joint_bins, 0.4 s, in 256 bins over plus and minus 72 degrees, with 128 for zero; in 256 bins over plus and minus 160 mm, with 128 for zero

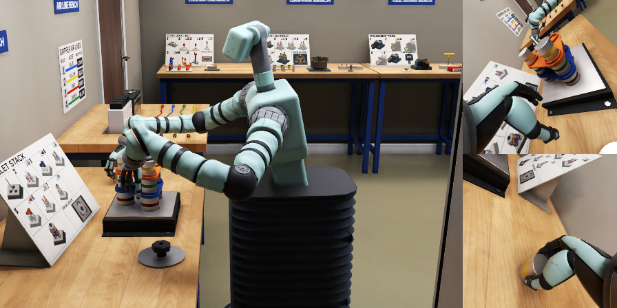R joints 56 47 -35 81 88 -71 6, 625 -200 34, 0 0 -100, 73 69 0, 35, tips 13 15 105, 18 62 106, 3 62 106. L joints 30 74 -2 107 125 -91 -2, 479 333 162, 0 0 -100, -55 84 0, 58, tips 12 -4 105, 18 -74 105, 3 -74 105. Torso joints 177. Base. Camera 225 1801 707, -2 -96 -28, -100 2 0

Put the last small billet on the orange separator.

131 131 128 135 130 123 137 59 129 135 126 128 127 127 129 128 127 128 128 128 128 128 128 128 183 128 128 128 128 128 128 128 128 128 128 128 128 128
